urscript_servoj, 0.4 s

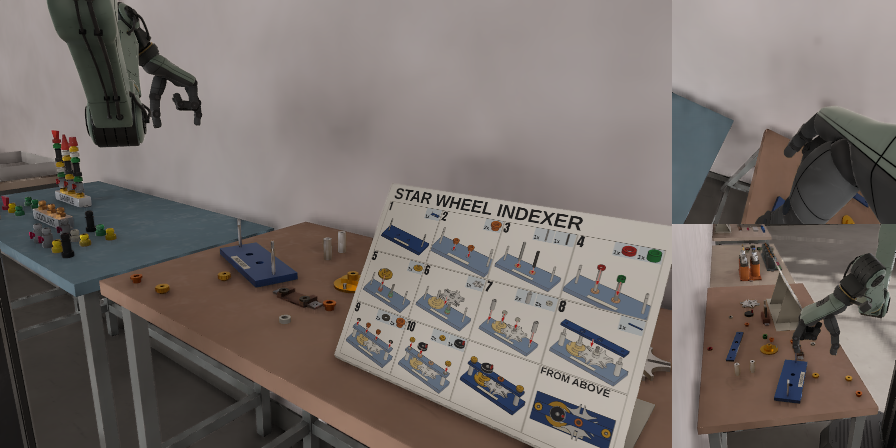R joints -76 41 91 -39 -114 50, 339 588 334, 0 0 -100, 100 7 0, 57, tips 20 3 149, 20 105 150, 8 52 89, -14 48 80. Torso joints 776. Base. Camera 7 -821 442, 47 84 -27, 87 -49 -1
servoj([-1.3294, 0.7232, 1.5899, -0.6742, -1.9820, 0.8756])
rq_move(129)
set_thumb([0.020, 0.003, 0.149])
set_index([0.020, 0.105, 0.150])
set_middle([0.008, 0.052, 0.089])
set_ring([-0.014, 0.048, 0.080])
set_torso([0.776])
set_base([0.000, 0.000, 0.0000])

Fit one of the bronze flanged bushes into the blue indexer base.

servoj([-1.2469, 0.4926, 1.8448, -0.5835, -1.9087, 0.7179])
rq_move(182)
set_thumb([0.021, 0.019, 0.134])
set_index([0.022, 0.088, 0.131])
set_middle([0.008, 0.052, 0.090])
